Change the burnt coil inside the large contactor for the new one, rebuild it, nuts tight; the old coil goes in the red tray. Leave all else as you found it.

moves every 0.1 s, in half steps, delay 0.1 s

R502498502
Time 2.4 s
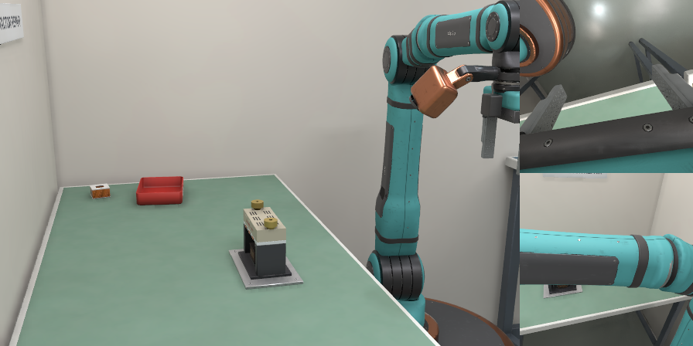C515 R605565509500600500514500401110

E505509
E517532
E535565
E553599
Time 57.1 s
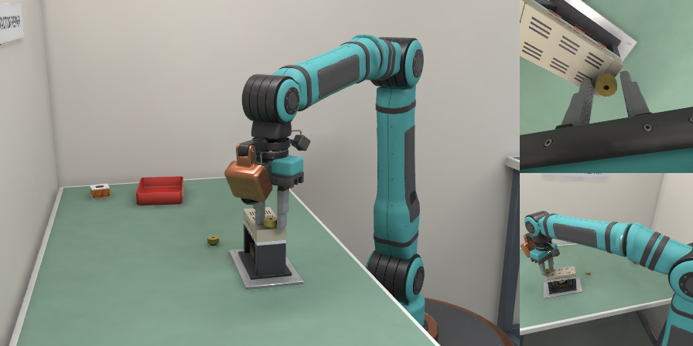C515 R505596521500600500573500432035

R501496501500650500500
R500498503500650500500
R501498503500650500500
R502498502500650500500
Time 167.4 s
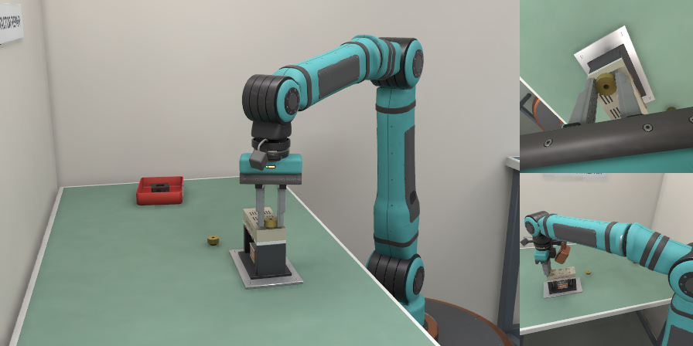C515 R505596521500600500403500523025

R503498501500524500500
hold
hold
hold
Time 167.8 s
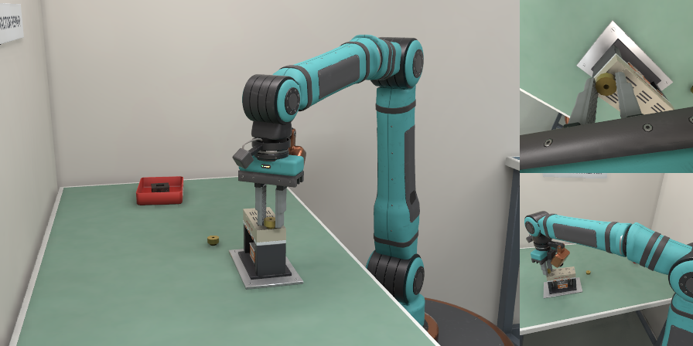C515 R505596521500600500408500539024

hold
R501498502500498500511
R501498502500490500500
R501496502500450500500
R502496504500408500500
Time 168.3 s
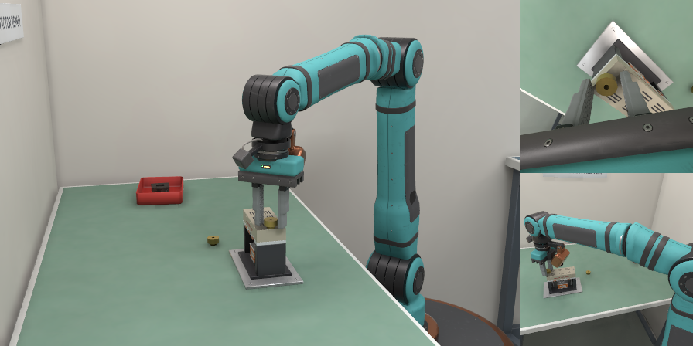C515 R505596521500600500407500537035

R503496503500372500500
R503498504500358500500
R502498502500352502500
R502498502500350502500
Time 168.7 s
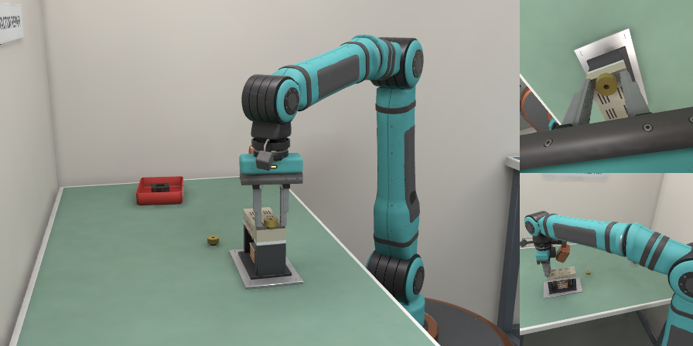C515 R505596521500600500404500471035

R501496503499350502500
R502496501500350500500
R501496501500350500500
R501498502500350500500
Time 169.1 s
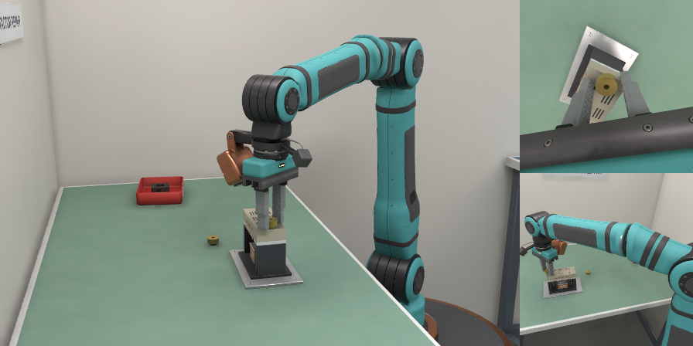C515 R505596521500600500456500410035

R501498504498350501500
R503498504498350502500
R502496502500348502500
R501496502499348502500
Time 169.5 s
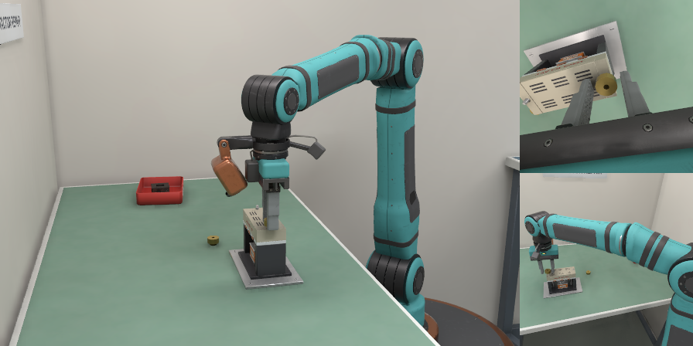C515 R505596521500600500537500407035

R502496501500350500500
R502498501500350500500
R501498502500350500500
R501498502500350500500
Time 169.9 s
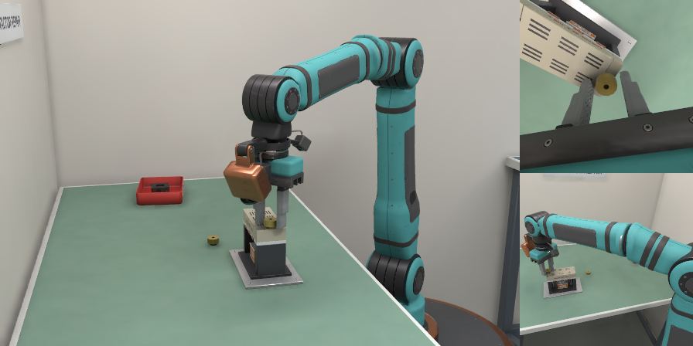C515 R505596521500600500594500465035

R501496504500350500500
R502496504500350500500
R502496502500350500500
R502498501500350500500
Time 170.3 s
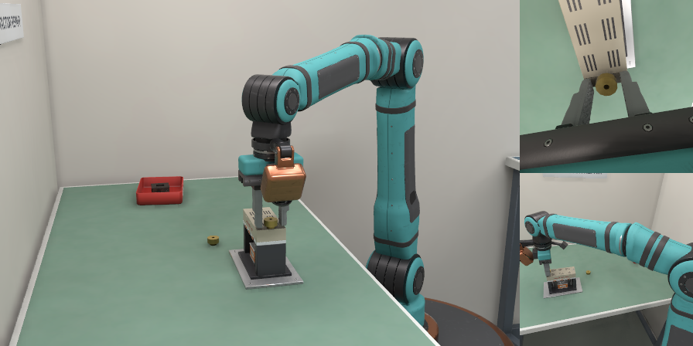C515 R505596521500600500589500545035

R502498501500350500500
R501498501500348500500
R502496503500348500500
R501496504500350500500
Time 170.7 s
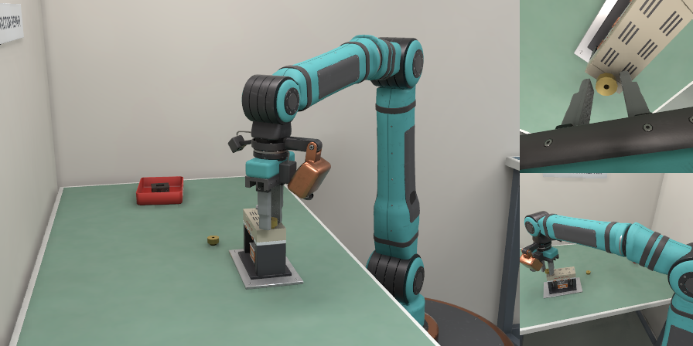C515 R505596521500600500527500596035

R502496502500350502500
R502498502500358502465
R501498502500394502500
R501498503500444500500
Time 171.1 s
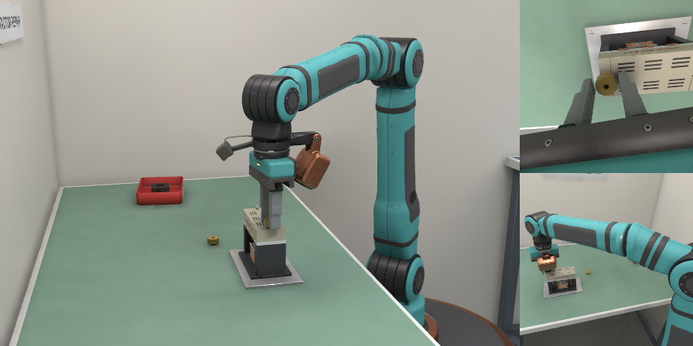C515 R505596521500600500449500586025

R502498501500518500500
R502498501500582500500
R502498501500624500500
R502498501500642500500
